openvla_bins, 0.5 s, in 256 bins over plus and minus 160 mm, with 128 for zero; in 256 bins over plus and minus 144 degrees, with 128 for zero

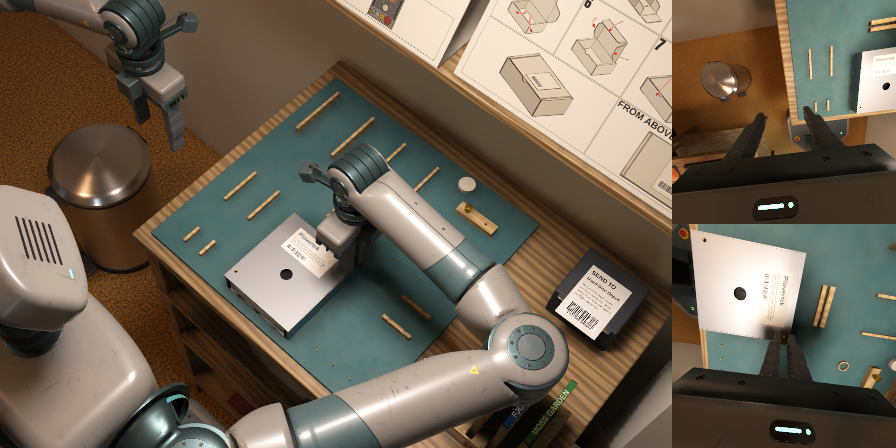R 24 60 1432, -3 50 86, 66 -64 40, 12. L -291 -157 1413, -3 51 86, 75 58 -32, 72. Base. Camera 1331, 3 -51 -86

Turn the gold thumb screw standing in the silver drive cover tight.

127 128 128 126 155 174 1 128 128 128 128 128 128 143 128 128 128
